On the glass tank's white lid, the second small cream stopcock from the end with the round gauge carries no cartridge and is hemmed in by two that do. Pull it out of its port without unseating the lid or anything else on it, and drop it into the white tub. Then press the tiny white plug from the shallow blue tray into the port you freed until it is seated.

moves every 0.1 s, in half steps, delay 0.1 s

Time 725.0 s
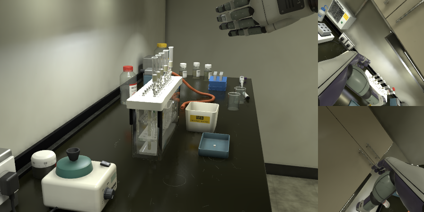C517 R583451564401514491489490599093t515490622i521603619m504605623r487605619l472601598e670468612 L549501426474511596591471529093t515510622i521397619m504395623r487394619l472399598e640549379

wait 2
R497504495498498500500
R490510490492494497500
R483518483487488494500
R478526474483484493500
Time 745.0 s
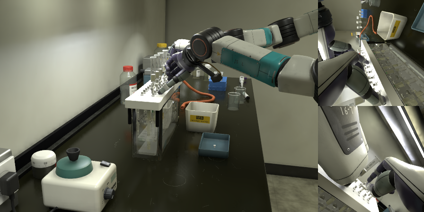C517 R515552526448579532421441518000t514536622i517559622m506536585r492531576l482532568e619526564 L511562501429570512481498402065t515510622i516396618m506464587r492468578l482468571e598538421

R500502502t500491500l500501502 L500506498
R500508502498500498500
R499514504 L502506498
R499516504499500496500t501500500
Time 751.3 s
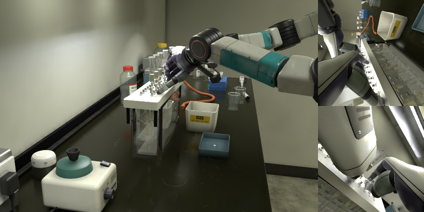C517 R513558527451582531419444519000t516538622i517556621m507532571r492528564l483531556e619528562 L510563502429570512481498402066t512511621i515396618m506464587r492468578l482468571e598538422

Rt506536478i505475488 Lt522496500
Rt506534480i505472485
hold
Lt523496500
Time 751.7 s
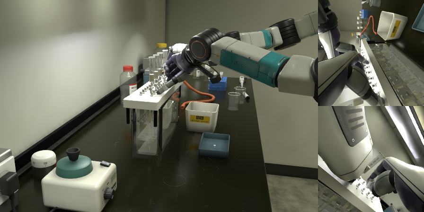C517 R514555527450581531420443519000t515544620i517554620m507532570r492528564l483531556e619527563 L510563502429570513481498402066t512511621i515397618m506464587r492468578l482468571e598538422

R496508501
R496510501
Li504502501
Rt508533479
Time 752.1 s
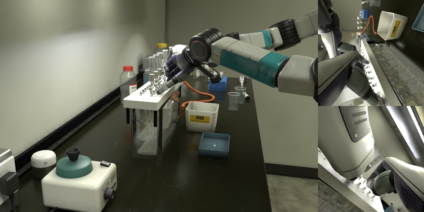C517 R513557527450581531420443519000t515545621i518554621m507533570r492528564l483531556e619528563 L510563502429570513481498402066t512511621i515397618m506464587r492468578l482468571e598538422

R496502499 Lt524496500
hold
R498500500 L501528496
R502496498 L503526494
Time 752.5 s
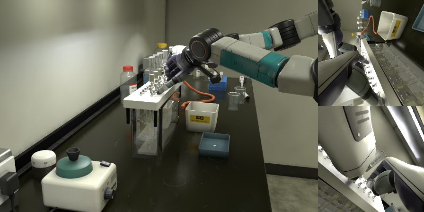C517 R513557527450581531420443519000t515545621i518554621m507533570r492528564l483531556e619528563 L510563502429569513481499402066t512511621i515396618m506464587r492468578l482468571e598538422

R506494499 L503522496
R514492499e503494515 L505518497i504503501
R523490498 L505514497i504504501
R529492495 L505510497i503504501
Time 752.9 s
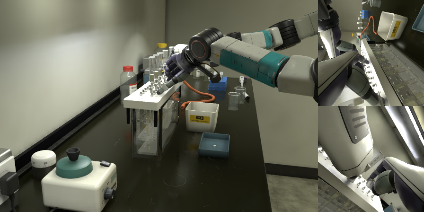C517 R515556526450581531420443519000t515545621i518554621m507533570r492528564l483531556e620527564 L510562502430570513480499402066t513511621i516397619m506464587r492468578l482468571e598538421

R538498493 L505508497t510496501i499511503
R546500494t509533479 L507502495t501493501i497517495
R549504497 L509494496t499489500i497518488
R545516508e522510526 L511482496t499487500i500514485
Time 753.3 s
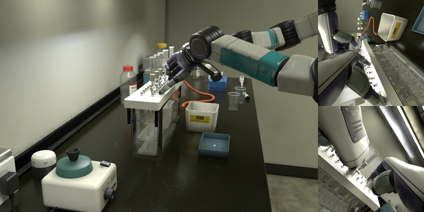C517 R524554525450581531420443519000t515545621i518554621m507533570r492528564l483531556e623529569 L511562501431571513480499402059t516510622i516408620m506464587r492468578l482468571e598538421

R539524518e524510527 L517476495503498496500t499489499i501510490
R532532524e527512527 L530480493501498494500t500491495i502509496
R527536527 L541486489499498494500t500490488i501509499
R523536529t509534478 L549492487499498492500t501488486i501510499
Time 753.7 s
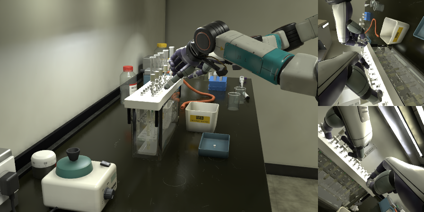C517 R532560529450581531420443519000t515545621i518554621m507533570r492528564l483531556e628532575 L516558500433573513481500402036t515495621i517425606m506464587r492468578l482468571e599538417

R523538529 L555500490499498492500t501489489i501506499
R524540527 L554512492500498490500t501490493i501505499
R522540522498496498500 L554524494498498489500t501491496i500504499
R519534518495488493500 L552532493498498489500t501490498i500503500
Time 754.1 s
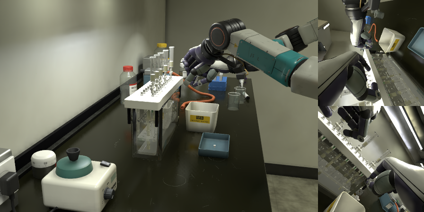C517 R537568535450581531420443519000t515545621i518554621m507533570r492528564l483531556e634535580 L527558498437577512483501401017t516481606i518434605m507464587r492468578l482468571e603540411

R516528513490480488500e524486537 L549536497500498490500t501490499
R512530512489478484500 L543542498498498489500t500494498i501508496m500501498r500501498l501500498
R509528508490476486500 L539546497498498489500t500502500i500501500m499500500r500500499l501500500
R509526504492478486500 L535548496500498490500t500501501i500498501
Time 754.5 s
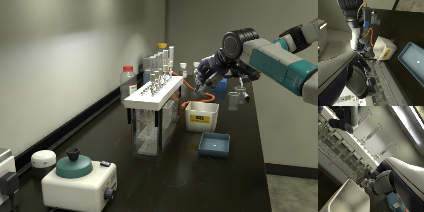C517 R541576538454587520413451512000t515545621i518554621m507533571r492528564l483531556e640534587 L538567497443582510485501401003t517469604i518439604m507464587r492469578l482468570e608544407

R511524506492480486500 L531550498499498492500t500498501i499497502m500499501
R509524506492482488500 L523552498498498491500t501493497i501505497m501501498r500501498l501500499
R509522506492484490500t510534477i505472485 L516552501498498491500t500499500i500499500m501500500r499500500l500500501
R509520508494486491500 L514550503499498492500t500498500i500500499l500500501
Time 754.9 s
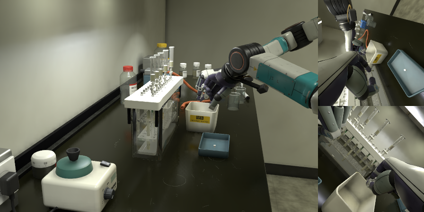C517 R543582539460592508408460500000t515545621i518554621m507533571r492528564l483531556e643531592 L545578496449586508486501401001t517468604i519439604m506464587r492469578l482468570e612548406

R507518505494486491500 L512546502499500492500t500501502i499496502m499499501r500500501
R506514503495488493500 L510542500499500492500
R506512503495490493500 L508540499499498494500t500501500
R506510503495492495500 L508538499499498496500
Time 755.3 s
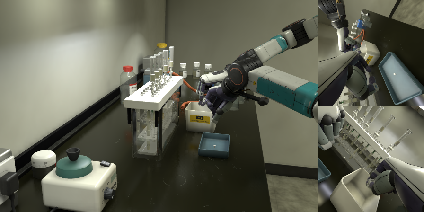C517 R545586540466594500406466492000t516545621i518554620m507533571r492528564l483531556e645529594 L548589497455589507487501401002t518467604i518438604m506463587r491469579l481468571e614551407

R504508503497494495500 L506534501499498496500
L504532501
L504528501
L502524498
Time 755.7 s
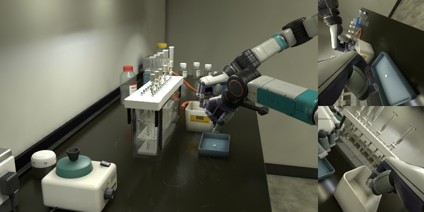C517 R545588540470595496406469488000t516545621i518554620m507533571r492528564l483531556e645527595 L549597497457590506489501401002t518468604i518437605m506463587r492469579l482468571e616553409

L504520499
R500498500t510535476i505473486 L502520500
L498516502
L500508502
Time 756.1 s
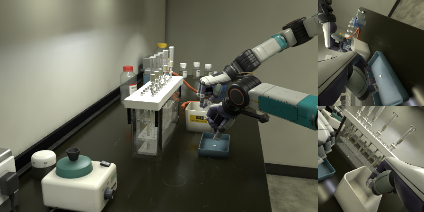C517 R546588540469595496406469488000t516545621i517554620m507533571r492528564l483531556e645527595 L549602496457590506489501401002t518468604i518437605m506463587r492469579l482468571e617555409

hold
hold
R502500500
R500500498t507526485i503481492 L500500498
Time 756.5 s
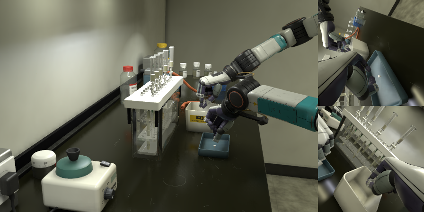C517 R545588540469595496406469489000t516545621i517554620m507533571r492528564l483531556e645527595 L549603497457590506489501401002t518468604i518437605m506463587r492469579l482468571e617555410

Rt502508497i501494498r500500499 L500502498
Rt500499500i500499500r500500499 L498506498
Ri499500500r499500500 L498508498
Rt501500499r499500500 L500508498
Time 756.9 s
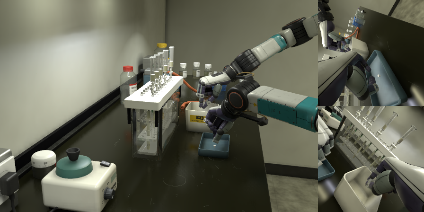C517 R545588540470595496406469488000t516543622i517555621m507533571r492528564l483531556e645527595 L549604497457590506489501401002t518468604i518437605m506463587r492469579l482468571e617555410

R502498500t501501499i500501500r500500499 L500508498
Rt500499499i500502500r501500500 L500506498
Rt500492499i500508501m500500505r500500503l500500502 L500506498
Rt499486500i498513502m500502509r499501506l500500508 L500506498
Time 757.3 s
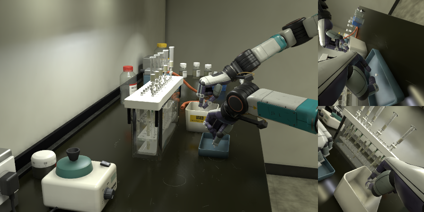C517 R546588540470595496406469488000t516541621i517557621m507532570r492528564l483531557e645527595 L549606496457590506489501401002t518468604i518437605m506463587r492469579l482468571e618555410

Rt499485501i498513501m500502509l500501510
Rt499487501i499511501m500501505r499502508l500500505 L500502500
Rt500491501i500508500m500501503r500502506l500500505
Ri500504500m500501503r500501503l500501506
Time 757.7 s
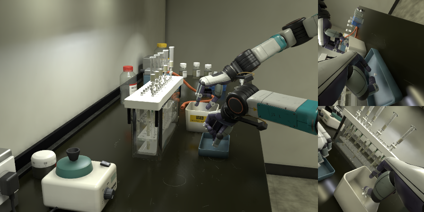C517 R546588540469595496406469488014t515524622i515573623m507534580r491530574l482531565e645527595 L549607496457590506489501401002t518468604i518437605m506463587r492469579l482468571e618556410

Rt500497500i500501500m500501503r500501503l500501502
Rm500501503l500501502
Rm499501503l500501502
Rm499501503
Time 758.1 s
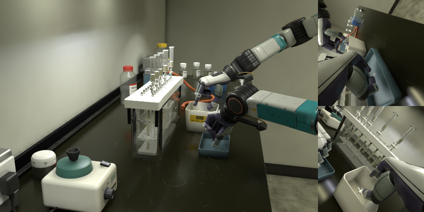C517 R545588540470595496406469488020t515520622i515575623m507535583r491531577l482532568e645527595 L548607496457590506489501401002t518468604i518437605m506463587r492469579l482468571e618556410

hold
R504496499m500501502l500500501 L502498500
R503494496m500500501
L500500498
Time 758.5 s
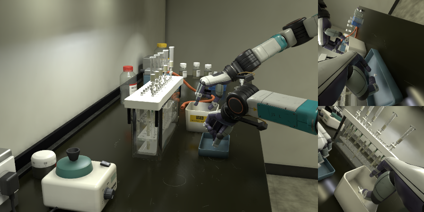C517 R546588540470595496406469488021t515520622i515575623m506536586r491531578l482532570e646527595 L549607496457590506489501401002t518468604i518437605m506463587r492469579l482468571e618556410

L500500498
hold
hold
L502502502
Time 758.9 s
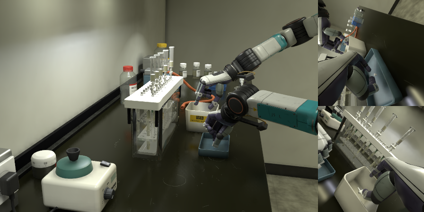C517 R546587540469595496406469488020t515520622i515575623m506536587r491531578l482532570e645527595 L549607496457590506489501401002t518468604i518437605m506463587r492469579l482468571e618556410

L502506502500502500500
L502508500
L500506500
L500506500498500502500
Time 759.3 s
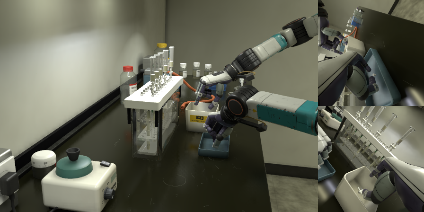C517 R546587540469595496406469488020t515520622i515575623m506536587r491531578l482532570e645527596 L549608496457590506488501401002t518468604i518437605m506463587r492469579l482468571e618556410

L500504500
hold
hold
Lt500498500i500502499
Lt500495500i501505499
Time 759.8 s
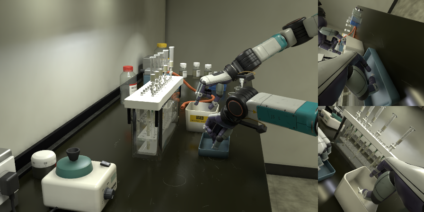C517 R546587540470595496406469488020t515520622i515575623m506536587r491531578l482532570e645527596 L549609496457590505488500401002t518468604i518437605m506463587r492469579l482468571e618556411

hold
Li501504499
Lt500498500i501505499
hold
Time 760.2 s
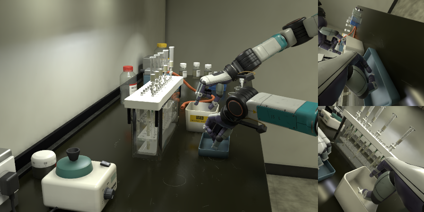C517 R546587540470595496406469488020t515520622i515575623m506536587r491531578l482532570e645527596 L549609496457590505488500401000t518462604i520443603m506463587r492469579l482468571e618556411

Lt500498500i500504499
R502498500 Lt500501500i500501500
Lt500498498i500503498m501501498r500500497l501500498
L500500502t501497498i501504498m501502496r500501496l502501496
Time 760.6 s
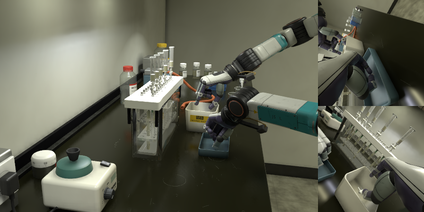C517 R546587540469595496406469488020t515520622i515575623m506536587r491531578l482532570e645527595 L549609496457590505488500401000t518462604i520446603m506464587r492469579l482468571e618556411

Li501504498m500502496r500501496
Lt501496498m500502496r500501496l502501496
Lm500502496r500501496l501501496
L500500500m500501496r500501496l501501496
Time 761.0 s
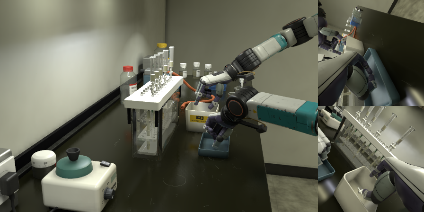C517 R546587540469595496406469489020t515520622i515575623m506536587r491531578l482532570e645527596 L549609496457590505488500401000t518462604i520447603m506466582r492470574l483469566e618556411

Re496494501 L500500498m500501496r500501496l501500497
Lm500501496r500501496l501500497
Lm500501496r500501496
hold
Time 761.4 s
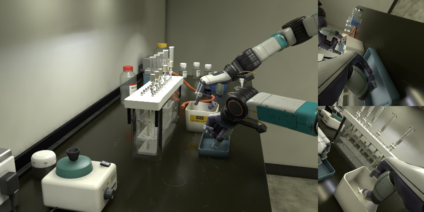C517 R546587540469595496406469488020t515520622i515575623m506536587r491531578l482532570e645526596 L549609496457590505488500401000t518462604i520447603m506467577r492471570l483470561e618556411

Lm500500497r500500497l500499499
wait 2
L500498500r500500497l501500500
L500496500
L500490500
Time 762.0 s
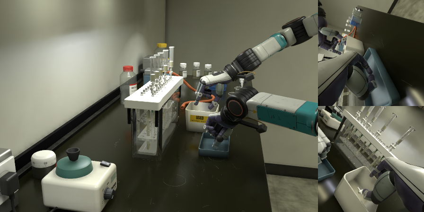C517 R546587540469595496406469488020t515520622i515575623m506536587r491531578l482532570e645526596 L549609496457590505488500401000t518462604i520447603m507468573r492471567l483469559e618556411

L500486500
L500484500t500496498i500503498r499499498
L502482500
L502480500t500496499
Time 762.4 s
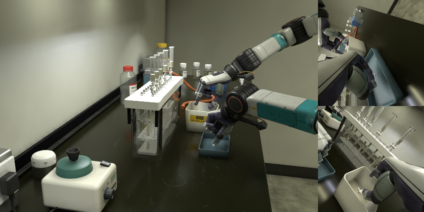C517 R546587540470595496406469488020t515520622i515575623m506536587r491531578l482532570e645526596 L549606496457590505488500401000t518460603i520449602m507468573r492471566l483469558e617556410

L502480500
L500486498
hold
Lt500498499i500501499m500499501r499500500l501500502
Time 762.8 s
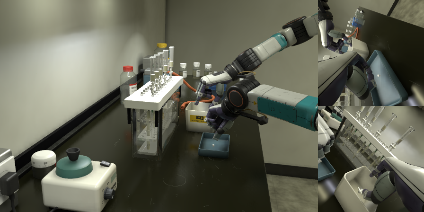C517 R546587540469595496406469489020t515520622i515575623m506536587r491531578l482532570e645526596 L549603496457590505488500401000t518459603i520449602m507468573r492471566l483469558e617555409

Lt500499499m500499503r500500501l501500503
Li500501499m500499504r500500502l500500504
Lr500500502
Ll500499503
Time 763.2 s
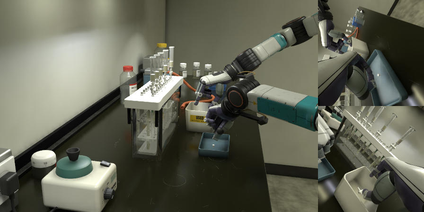C517 R546587540470595496406469488020t515520622i515575623m506536587r491531578l482532570e645526596 L549603496457590505488500401000t518460603i520448602m507467576r492471569l483470561e617555409

Lm500500501l501499502
Lm500500501
hold
hold
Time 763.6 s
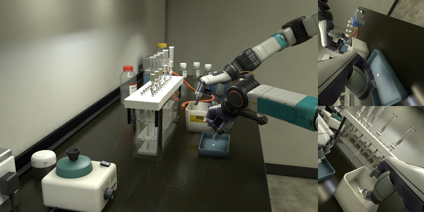C517 R546587540469595496406469488020t515520622i515575623m506536587r491531578l482532570e645526596 L549603496457590505488500401000t517460603i520448602m507467577r492471570l483469562e617555409

hold
Lt500501500i500498501m500499503r500499502l500500502
L502500500t500504502i499493502m500498506r500499503l500499504
Lt500507501i499490503m500498507r499498507l500499508
Li498492502m500498506r499500505l500499506
L500500500i499495501r499499503
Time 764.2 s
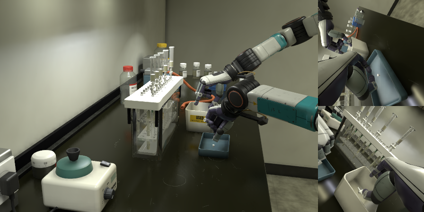C517 R546587540469595496406469488020t515520622i515575623m506536587r491531578l482532570e645526596 L549603496457590505488500401000t517465604i519440604m507465584r492469576l482468568e617555409

Lr500500501l500499502
hold
hold
L500500500
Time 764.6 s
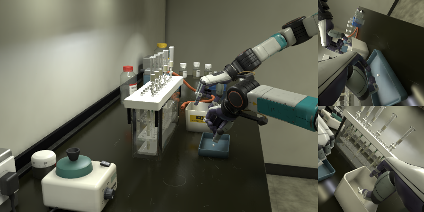C517 R546587540470595496406469488020t515520622i515575623m506536587r491531578l482532570e645526596 L549603496457590505488500401002t518467604i518437605m507464586r491469579l482468570e617555409

L500502500
L502506500
L502508500498500500500
R500500502 L500510502
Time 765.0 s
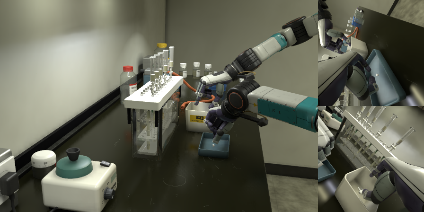C517 R546587539469595496406469488020t515520622i515575623m506536587r491531578l482532570e645526596 L549604496457590505488500401002t518467604i518437605m507464586r491469579l482468570e617555410

R500500502 L497512504498502502500
L497512504496502501500
L498510502
L500510500498500500500
